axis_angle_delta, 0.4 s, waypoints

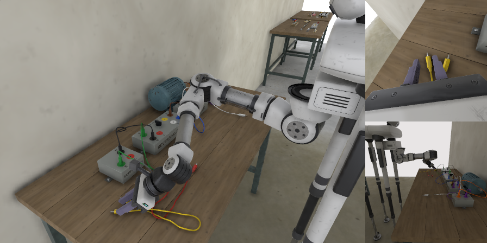R 647 410 39, 64 42 -64, 55 -83 0, 30. Base. Camera 229 742 646, 44 -73 -52, -85 -52 0

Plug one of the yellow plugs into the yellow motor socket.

position: 0.8 0.1 -1.8; rotation: 0.81 -0.58 0.08 0.8; gripper: 2.1
base: 0.0 0.0 0.0
